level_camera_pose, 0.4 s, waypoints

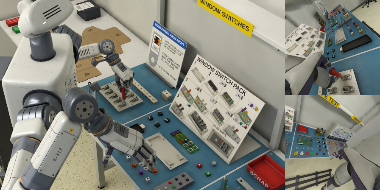R -36 847 783, 0 100 0, 100 0 -5, 96, tips 15 -12 123, 21 106 124, 4 106 125, -13 107 122, -28 104 102. L -85 1293 1633, 4 100 -4, -78 6 62, 5, tips 16 -32 124, 16 -58 125, 7 -45 63, -11 -43 56, -22 -42 51. Base. Camera 1392, 0 63 78, 100 0 0
R491712446500600500600500495096t500500500i500500500m500500500r500500500l500500500 L479823658504600496422506562005t500500500i500500500m500500500r500500500l500500500 B500500500

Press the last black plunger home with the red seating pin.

L479825658504600496422505562000t504474490i505525488
